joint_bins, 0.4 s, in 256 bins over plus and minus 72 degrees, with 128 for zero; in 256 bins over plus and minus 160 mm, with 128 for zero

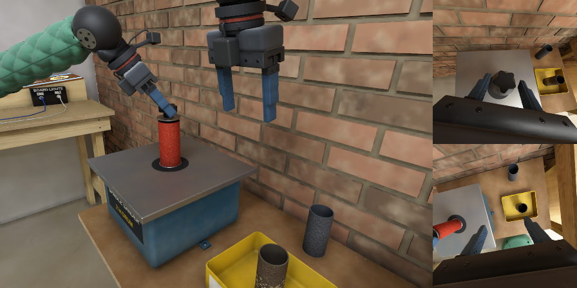R joints 118 36 -100 110 101 -87 79, 722 -68 367, 21 -3 -98, -11 -99 1, 79. L joints 82 54 -65 123 70 -80 43, 746 181 318, 56 -25 -79, -41 -91 0, 60. Torso joints 511. Base. Camera 383 -299 460, 70 61 -36, 67 -74 3

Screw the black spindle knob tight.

128 128 128 128 128 128 128 182 131 124 126 127 126 117 142 138 128 128 128 128
